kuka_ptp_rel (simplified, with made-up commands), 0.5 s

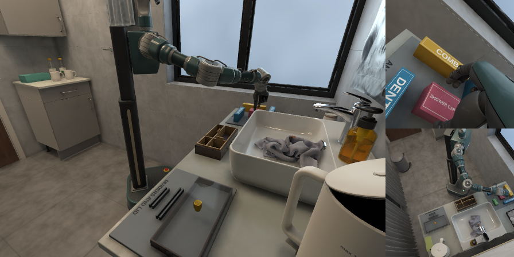R joints 63 49 -67 66 96 -54 -40, 651 -269 80, -1 0 -100, 70 71 0, 67, tips 15 6 124, 23 88 126, 7 88 125, -10 40 66, -21 39 60. Torso joints 716. Base. Camera -28 -1190 426, 26 87 -42, 96 -28 0

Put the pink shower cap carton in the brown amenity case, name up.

PTP_REL {A1 -1.39, A2 -0.64, A3 0.22, A4 -1.11, A5 0.11, A6 1.11, A7 -1.26}
GRIP(66.8)
